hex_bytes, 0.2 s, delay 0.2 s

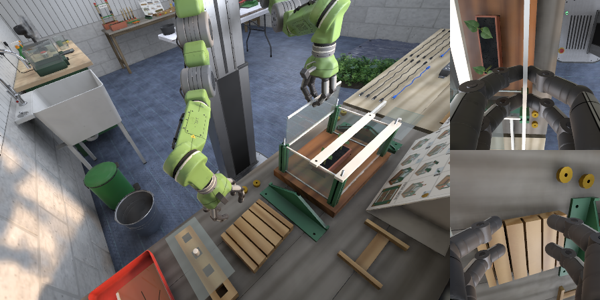R -80 552 347, 23 96 17, 74 -29 61, 49, tips 18 -33 147, 18 32 147, -18 32 146, -18 -32 147. L 241 400 615, 1 100 -1, -61 1 79, 0, tips 18 7 146, 18 -7 146, -18 -7 146, -18 7 145. Base. Camera 661, -11 68 73, 99 17 0

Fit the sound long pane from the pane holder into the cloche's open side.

8008008008008008009C980080080080080080080080080080080080080480D919800800800FFF800800800800800800800800800800800800800800800
